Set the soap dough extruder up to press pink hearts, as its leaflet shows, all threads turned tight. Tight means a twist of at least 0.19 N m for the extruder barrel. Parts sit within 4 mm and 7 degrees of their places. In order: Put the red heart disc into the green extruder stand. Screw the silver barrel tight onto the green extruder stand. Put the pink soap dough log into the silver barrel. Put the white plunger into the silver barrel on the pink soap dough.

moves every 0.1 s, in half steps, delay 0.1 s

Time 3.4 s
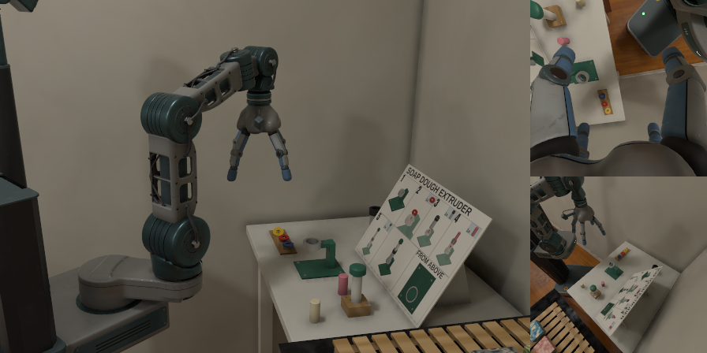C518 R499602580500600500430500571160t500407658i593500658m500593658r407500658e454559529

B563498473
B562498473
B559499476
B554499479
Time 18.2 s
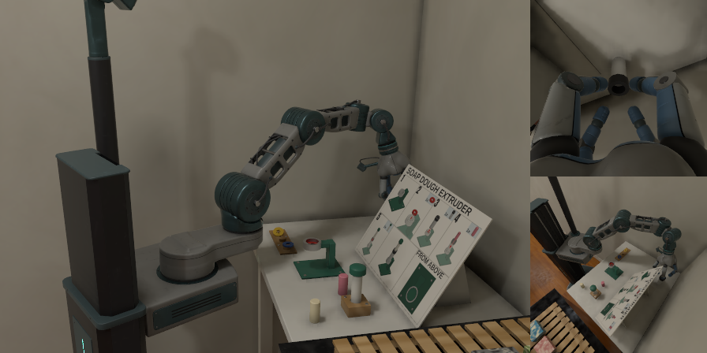C518 R606652644532594488586476545053t500464658i536500658m500536657r464500657e525586619

R504538500
R500532500t500507499i493500499m500495500r505500500
R499520498t500513499i487500499m500488500r511500500
R502508499t500512500i488500500r511500500
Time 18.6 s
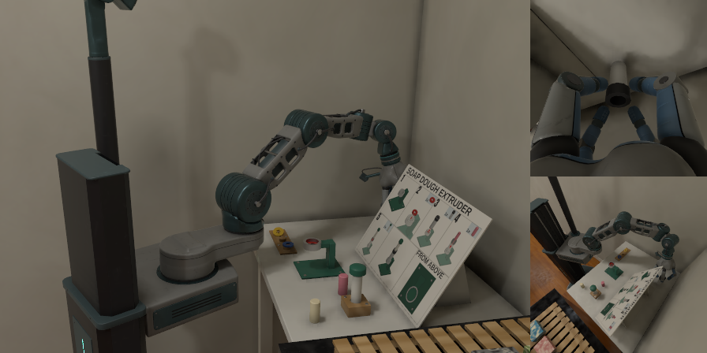C518 R607660644532594488586476545047t500468657i533500657m500534657r467500657e526587618

R500502500t500505500i496500500m500495500r505500500
R500502500t500502498i496500497m500495497r505500497
Rt500508495i487500493m500486493r514500493
Rt500514493i479500489m500478489r522500489
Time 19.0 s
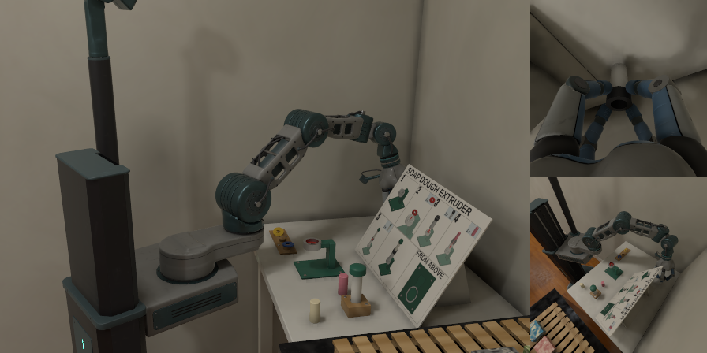C518 R607660644532594489586476545037t500473658i528500657m500529658r471500658e526587618

Ri478500490m500478490
R500494500
R498488501
R484486512
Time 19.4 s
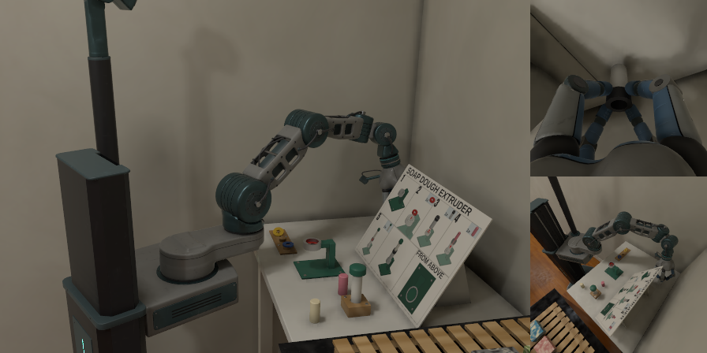C518 R607660644532594489586476545035t500474657i527500657m500528657r472500657e526587618

R465488523
R440490528501500502500
R423488525
R413488512
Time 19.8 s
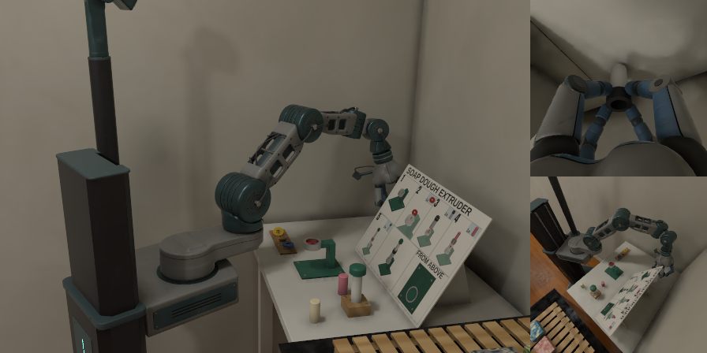C518 R598657648532594489586476545035t500474657i527500657m500528657r472500657e518580618

R410490496501500502500e434446482
R413492475e437448470
R415494461500502504500
R422498448
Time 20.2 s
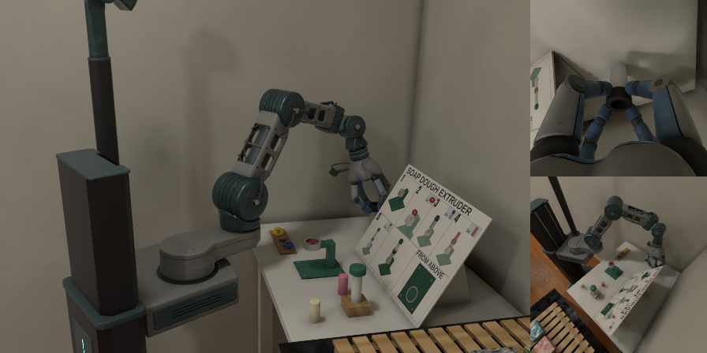C518 R579655646532594490586476545035t500474657i527500657m500528657r472500657e504568612

R426500442
R427502439
R429502439500500504500
R432504439
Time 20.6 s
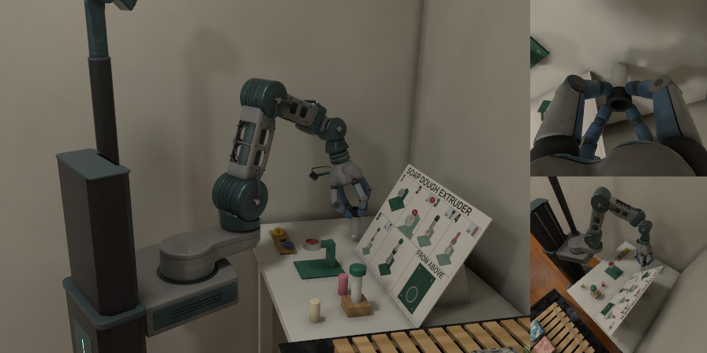C518 R563656634531595490586477545035t500474657i527500657m500528657r472500657e492561599

R437506441
R450512455
R466516470
R482510486
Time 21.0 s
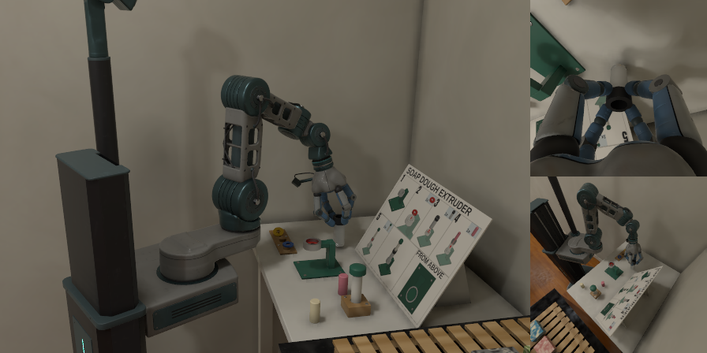C518 R551658623530595490587477545035t500474657i527500657m500528657r472500657e483560591

hold
hold
R502500499
hold
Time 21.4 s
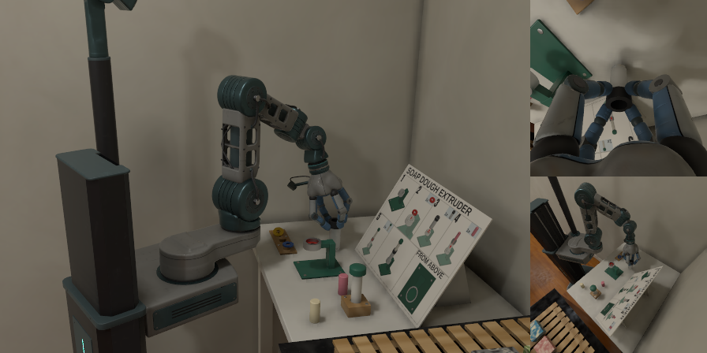C518 R549659622529595490587478545035t500474657i527500657m500528657r472500657e483560590

R500504500
R500508500
R500508500
R500504500t500510496i484499493m500484493r515499494
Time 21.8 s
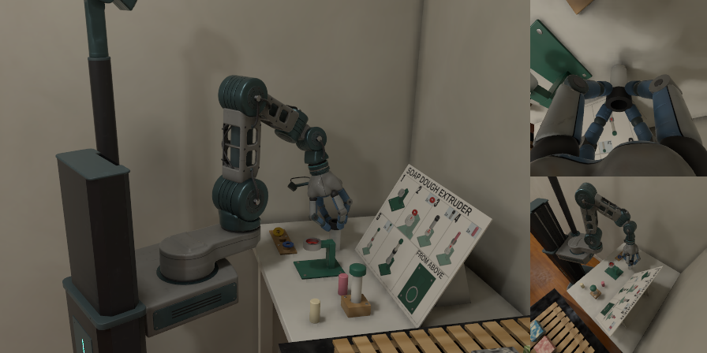C518 R549660622529595490587478545035t500474657i527500657m500528657r472500657e484560591

R500502500t500503499i494500498m500494498r505500498
Rt500499500i501500500m500501500r499500500
Rt500497500i503500500m500503500r497500500
Rt500495500i505500500m500505500r495500500
Rt500489500i510500500m500510500r490500500
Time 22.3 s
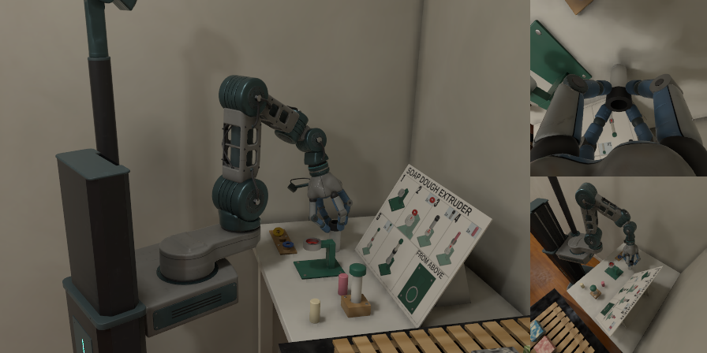C518 R549660622529595490587478545040t500471657i529500657m500530657r470500657e484560591

Rm500507500r493500500
Rt500495500
R500500500501500502500i502500500
R502500499504498509500
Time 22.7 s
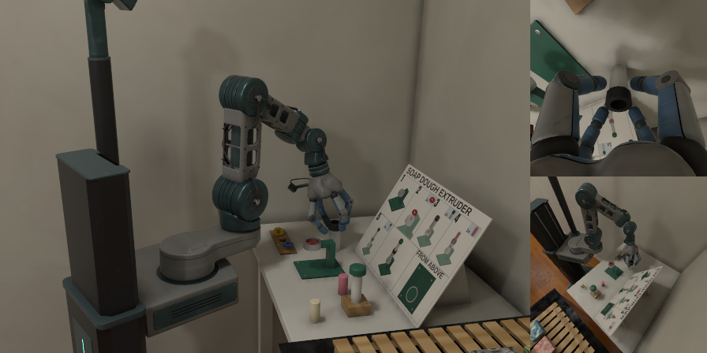C518 R549660622529595490587478545057t500462657i538500657m500538657r462500657e484560591

R504498498507494519500
R504498498508494525500
R504500500508492527500
R504500500508492525500
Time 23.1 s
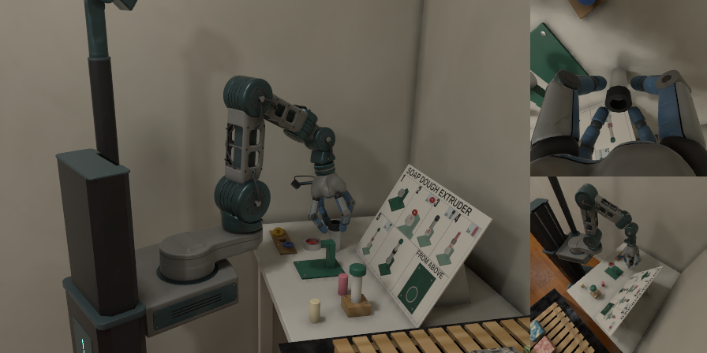C518 R549660622516599495588489547057t500462657i538500657m500538657r462500657e490560589

R505498497507492523500
R504498498506490517500
R502500499502482510500
R500500500502448504500
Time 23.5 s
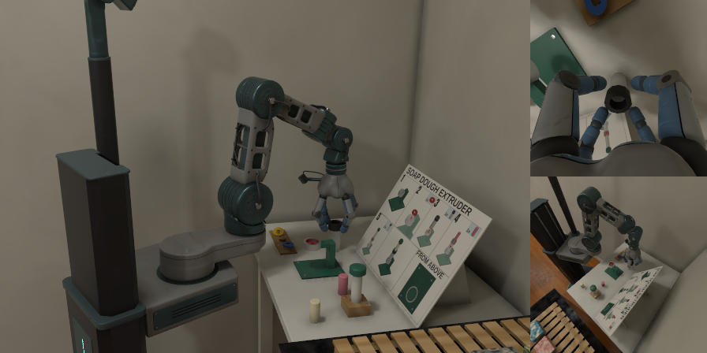C518 R550660622501600499585499553057t500462657i538500657m500538657r462500657e495561589

R498500501501410502500
R499500498500392500500
R502500499500390500500
R501500502500390500500
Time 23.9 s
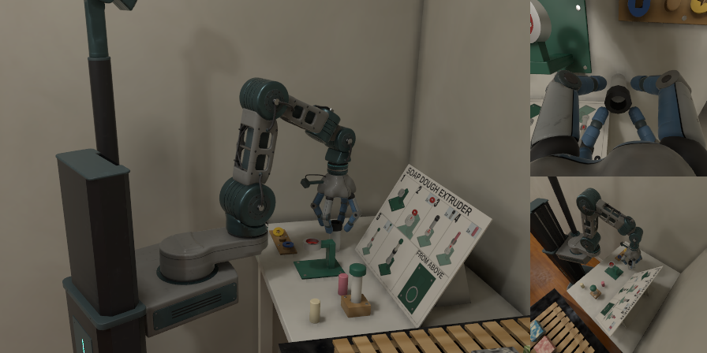C518 R550660622500600500535500594057t500462657i538500657m500538657r462500657e498561586

R500500500500388500500
R500500500500388500500
R500500500500390500500
R500500500500390500500
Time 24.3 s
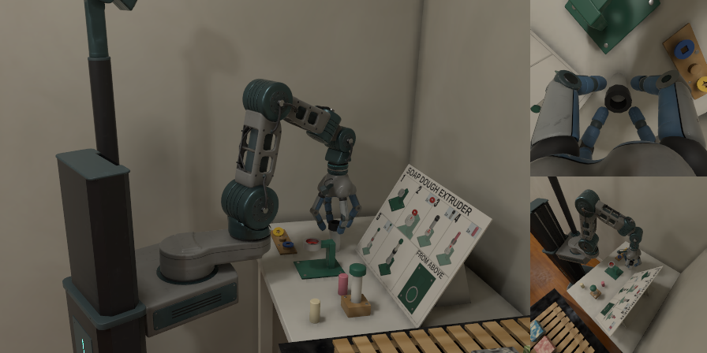C518 R550660622500600500454500589057t500462657i538500657m500538657r462500657e500561583

R500500500500396500500
R500500500500434500500
R499500498500476500500
hold
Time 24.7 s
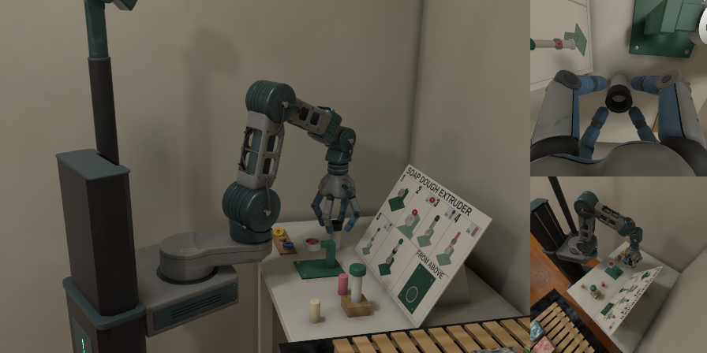C518 R550660622500600500412500547057t500462657i538500657m500538657r462500657e501561581

R500500500
Rt500504500i496500500m500496500r503500500
R500500500t500503499i495500499m500495499r505500499
R501500497t500503500i497500500m500497500r503500500
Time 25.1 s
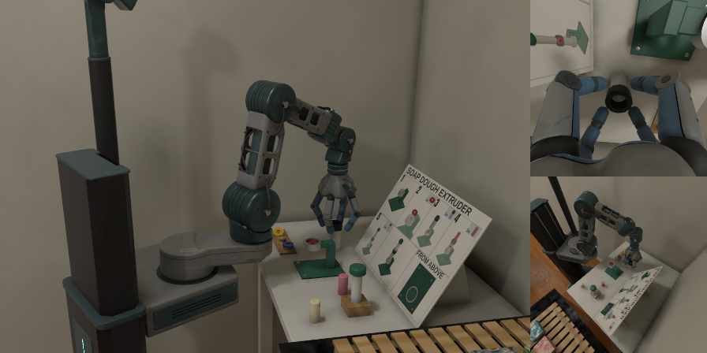C518 R550660622500600500412500547052t500465657i536500657m500535657r464500657e501561581

Rt500510501i489500501m500489501r510500501
R499500498i490500501m500490501r510500501
Rt500510500i490500500m500490500r510500500
Rt500503498i495500497m500494497r505500497
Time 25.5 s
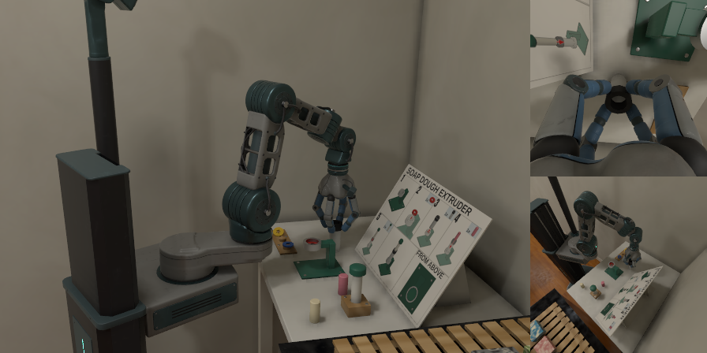C518 R550660622500600500412500547038t500472658i528500658m500529659r471500658e501561581

Rt500508495i486500493m500485492r513500493
Rt500511494i482500491m500481490r518500491
Rr517500492
Ri483500492
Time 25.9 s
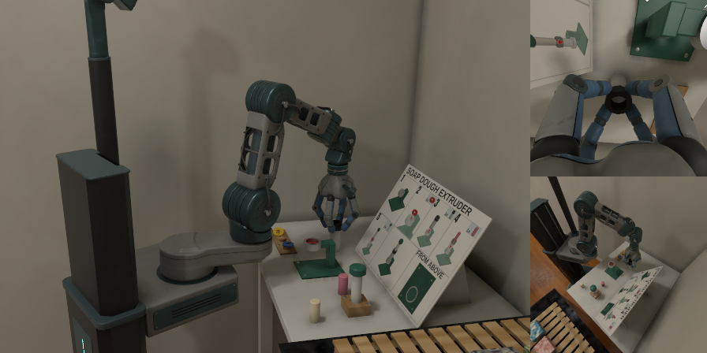C518 R550660622500600500412500547035t500473656i527500657m500527657r473500656e501561581

hold
Rt500511495i482500491m500482491r517500492
hold
Rm500481491r518500492
R500496500500498500500t500512495i480500491m500480490r519500491
R499484498500486500500
R496468495500474500500
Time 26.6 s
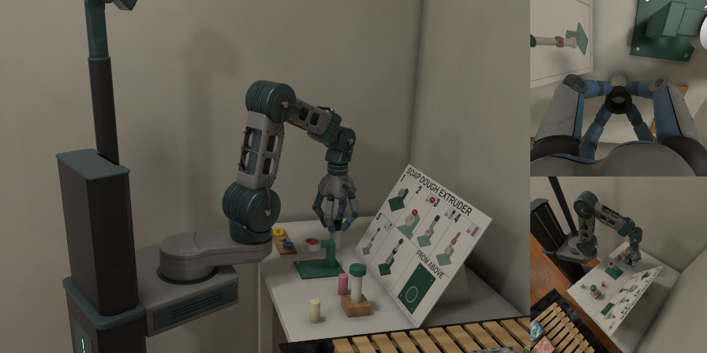C518 R550660622500600500411500545035t500473656i527500657m500527657r473500656e500561580

R482454486500468500500
R467444476500466500500
R454442464500466500500
R448444456500466500500
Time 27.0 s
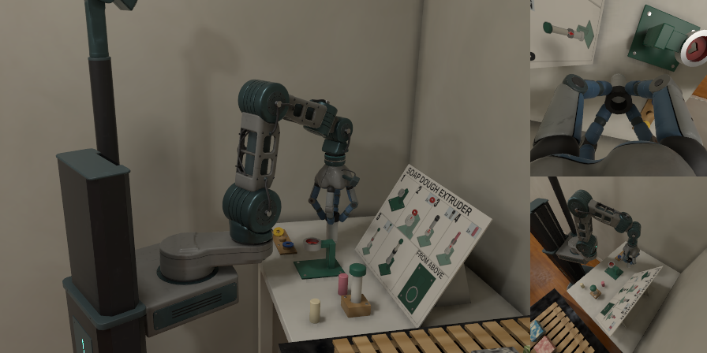C518 R545649618501600500403501523035t500473656i527500657m500527657r473500656e492560571

R448450451499466503500
R448454445499466503500
R451456439499466503500
R458458434498466501500
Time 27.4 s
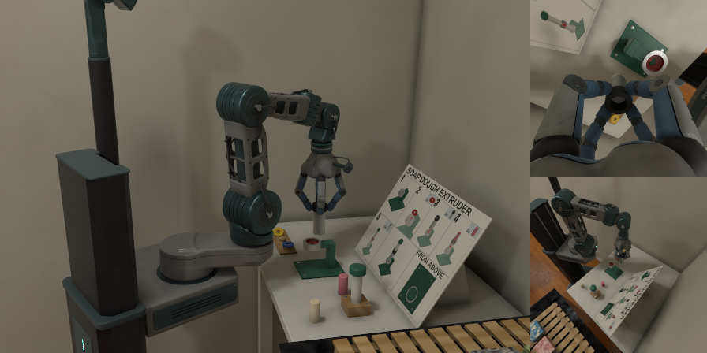C518 R534639607501600500400501498035t500473656i527500657m500527657r473500656e480561556

R472470431498466501500
R486484433499466503500
R500498449499466503500
R510508469500468500500
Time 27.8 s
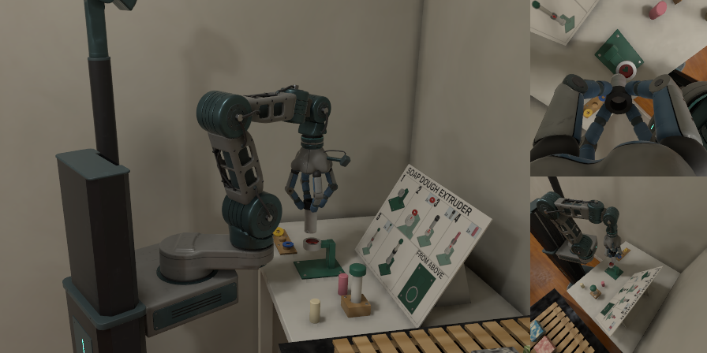C518 R529633593500600500404500473035t500473656i527500657m500527657r473500656e473563546

R507510488500480500500
hold
R499500498498500501500
hold
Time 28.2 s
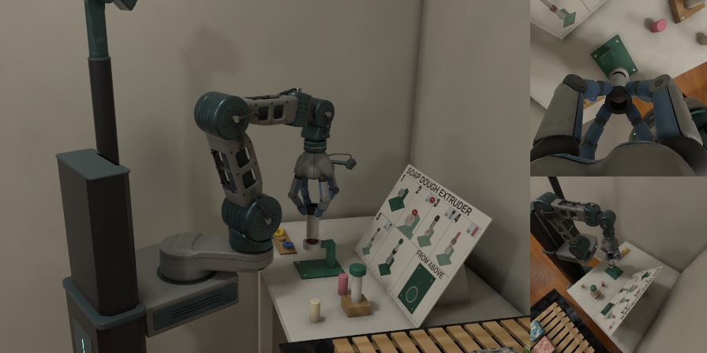C518 R530635590500600500408500461035t500473656i527500657m500527657r473500656e474563545

hold
R500508500
R500516500
R503516501
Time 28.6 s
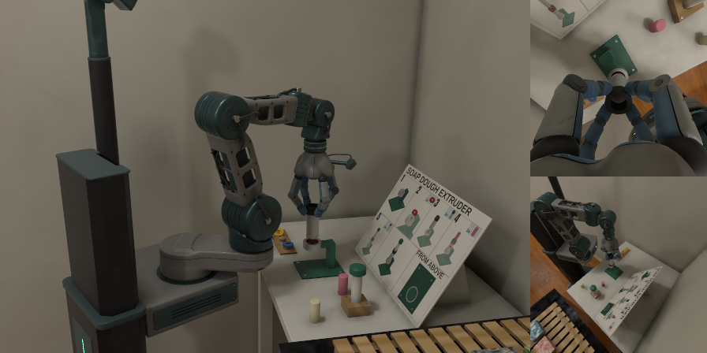C518 R530636590500600500408500461035t500473656i527500657m500527657r473500656e474562546

R503510501
R500508500
R499508498
R500506500
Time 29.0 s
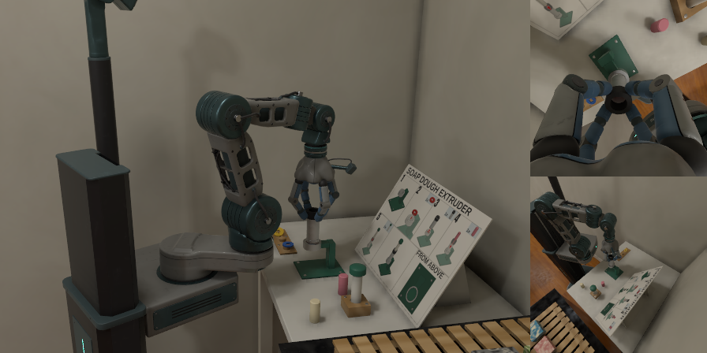C518 R530639590500600500408500461035t500473656i527500657m500527657r473500656e474562546

R502504499502506499500
R502500499500544500500
R502500499500586500500
R502502499500606500500
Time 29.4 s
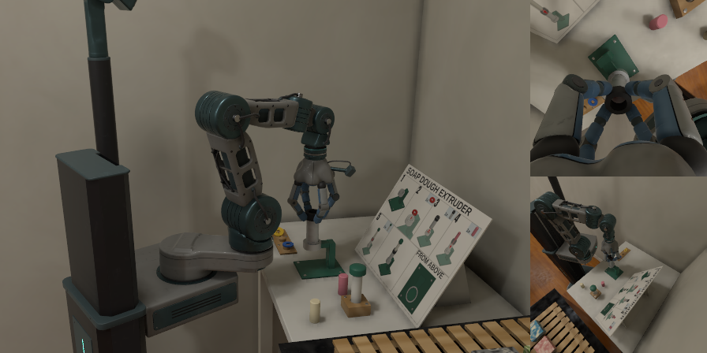C518 R530639590500600500402500482035t500473656i527500657m500527657r473500656e473563547

R502500499500610500500
R502500499500610500500
R502500499500608500500
R502500499500608500500
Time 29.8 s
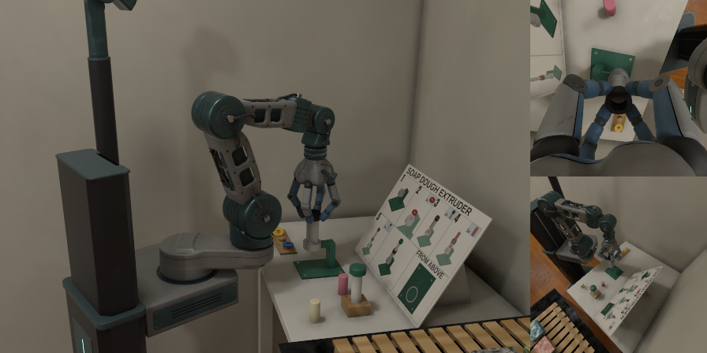C518 R530639590500600500419500558035t500473656i527500657m500527657r473500656e470564551

R502500499498610501500
R502500499500610500500
R502500499500610500500
R502500499500610500500
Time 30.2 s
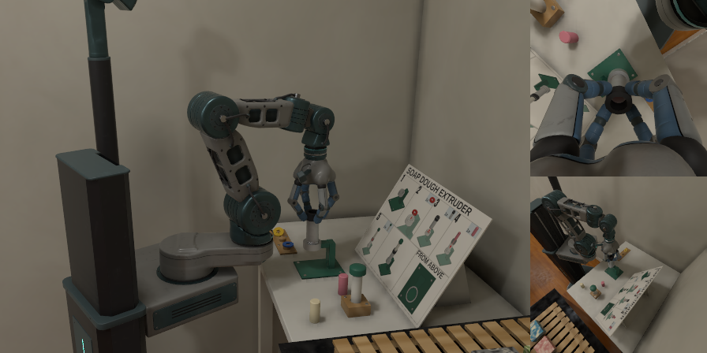C518 R530639590500600501485499599035t500473656i527500657m500527657r473500656e466565558

R502500499498608501500
R502500499500608500500
R502500499500610500500e484502545
R502500499500610500500
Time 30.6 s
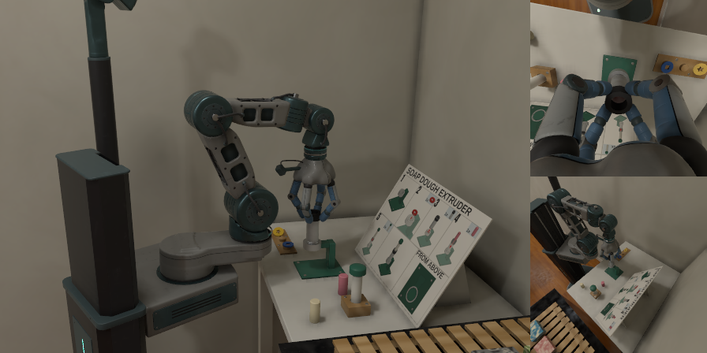C518 R530640590500600500561500579035t500473656i527500657m500527656r473500656e463565566

R502500499498610501500
R502500499500608500500
R502500499500608500500
R502498499499610498500
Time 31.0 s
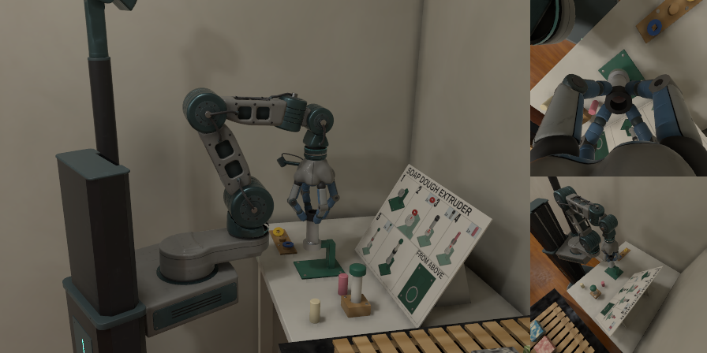C518 R530640590500600501599500511035t500473656i527500657m500527656r473500656e460565575

R502498499500610500500
R502498499500608500500
R502498499500608500500
R502498499500608500500
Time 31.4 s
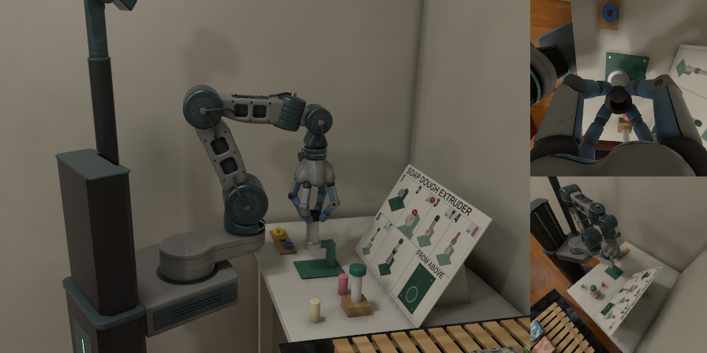C518 R530640590500600500577500436035t500473656i527500657m500527656r473500656e459564583

R502498499500608500500
R502498499498608501500
R502498499497608499500
R502498499499608498500
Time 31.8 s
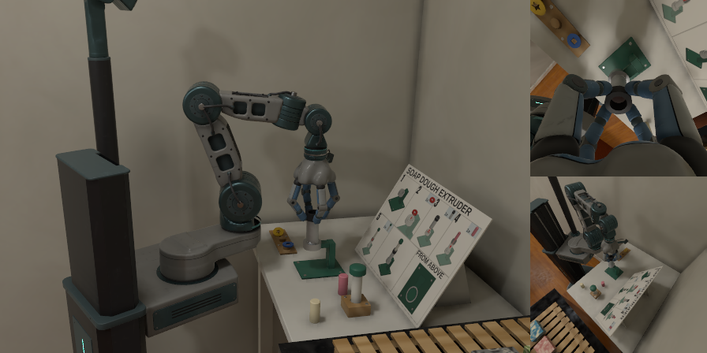C518 R530640590499600500507500400035t500473656i527500657m500527656r473500656e459563589

R502498499500608500500
R502498499500608500500
R502498499500608500500
R502498499499608498500
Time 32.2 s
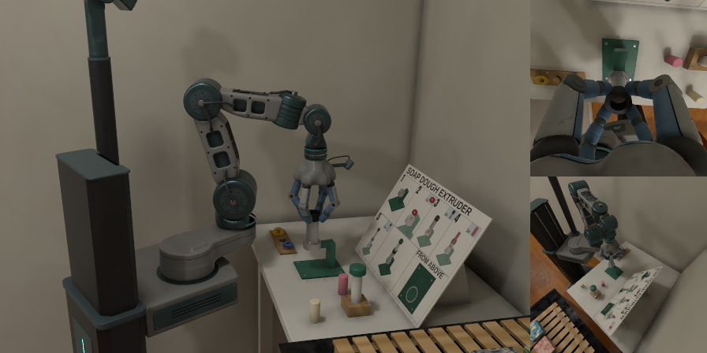C518 R530640590500600500433500426035t500473656i527500657m500527656r473500656e459562594

R502498499500600500500
R502498499500562500500
R502498499500522500500
hold
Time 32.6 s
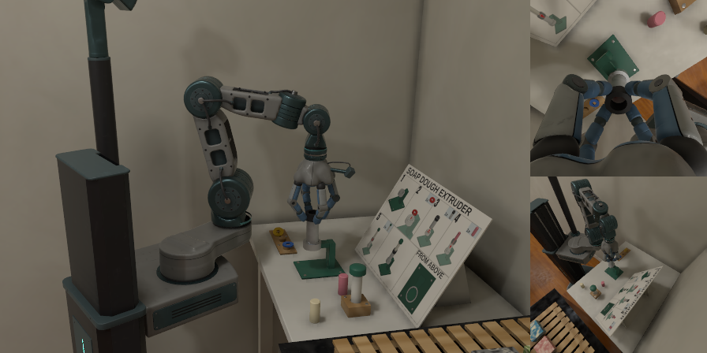C518 R530640590500600500403500475035t500473656i527500657m500527656r473500656e459561596

hold
Rt500508496i485500493m500485493r515500493
Rt500503499i495500498m500495498r505500498
Rt500499500i501500500m500501500r499500500
Rt500497500i503500500m500503500r497500500
Rt500497500i503500500m500503500r497500500
hold
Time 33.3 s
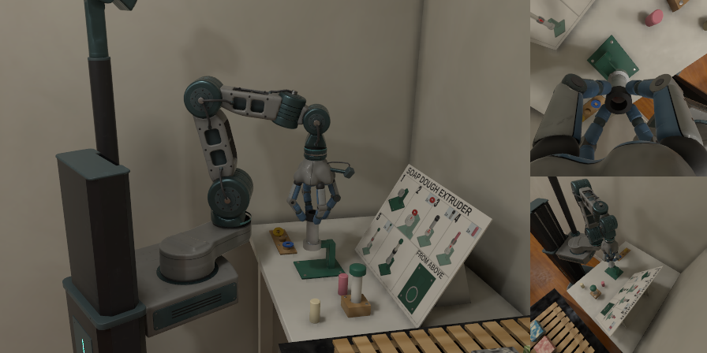C518 R530640590500600500403500475041t500471656i529500657m500530657r470500657e459561596

R500500500500500500500
Rt500499500i502500500
R500500500500492500500t500498500i502500500m500502500r499500500
R500500500500456500500t500498501i502500501r498500501
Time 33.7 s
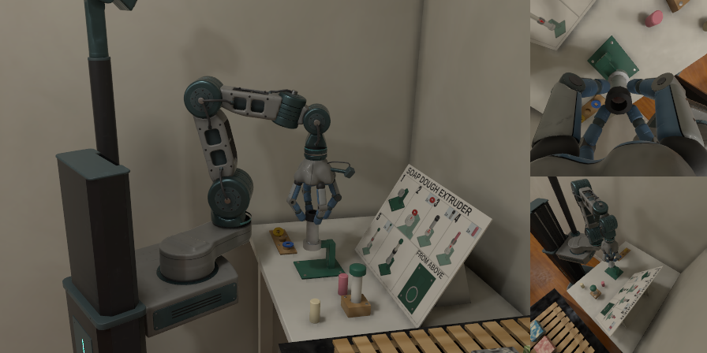C518 R530640590500600500404500473044t500468656i532500657m500532657r468500657e459561596

R500500500500416500500t500498501i502500501m500502501
R500500500500396500500
R500500500500392500500i501500500r499500500e497506475
R498500501500392500500
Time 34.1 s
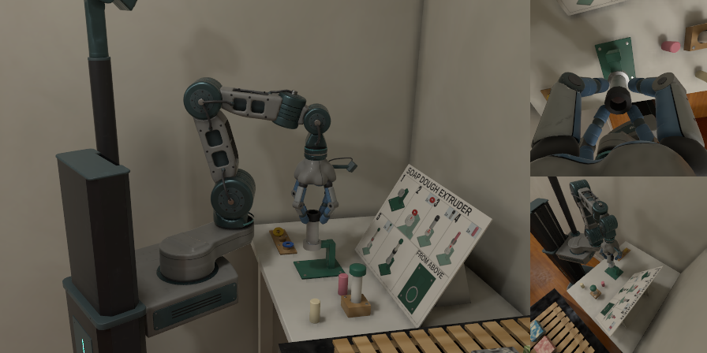C518 R530640590500600500444500417048t500467657i533500658m500534658r467500657e459562593

R500500500500392500500
R500500500500392500500
R500500500500392500500
R499500498500394500500
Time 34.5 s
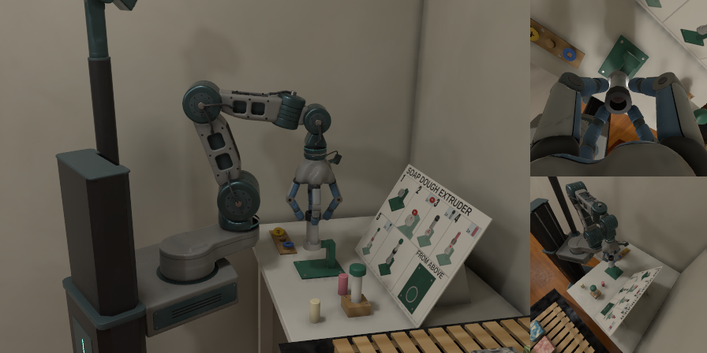C518 R530640590500600500521500402048t500467657i534500658m500534658r466500657e459563587

R500500500501394502500
R500500500501392502500
R502500499500392500500
R500500500500392500500
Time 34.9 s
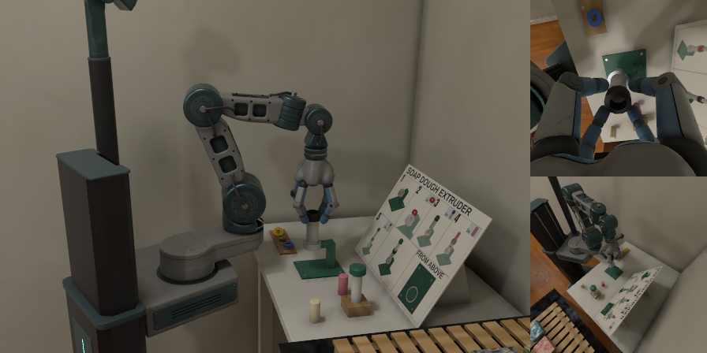C518 R530640590500600500585500447048t500467657i534500658m500534658r466500657e459564581

R500500500500392500500
R500500500500394500500
R500500500500394500500
R500500500500392500500
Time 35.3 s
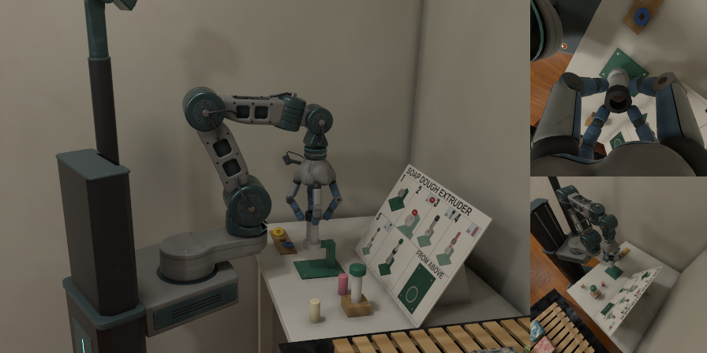C518 R530640590500600500597500524048t500467657i534500658m500534658r466500657e460565573

R500500500500392500500
R500498500500394500500
R500498500500394500500
R500500500500392500500
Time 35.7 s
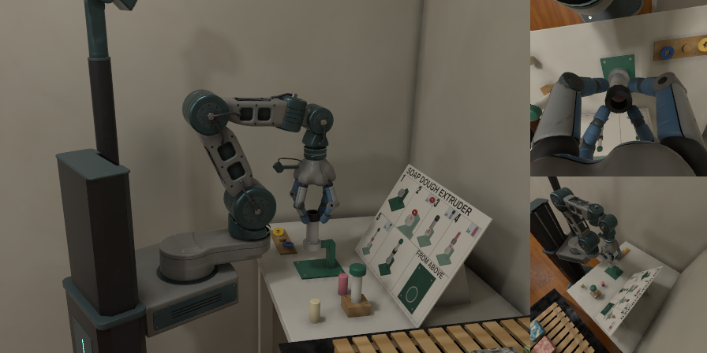C518 R530639590500600500550500587048t500467657i534500658m500534658r466500657e463565565

R500500500500392500500
R500500500500394500500
R500500500500394500500
R500500500500392500500
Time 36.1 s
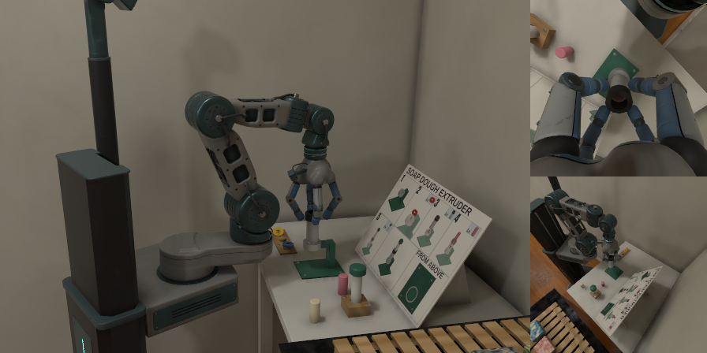C518 R530639590500600500472500596048t500467657i534500658m500534658r466500657e467565557

R500500500500392500500
R500500500500394500500
R502500499500394500500
R502500499500392500500
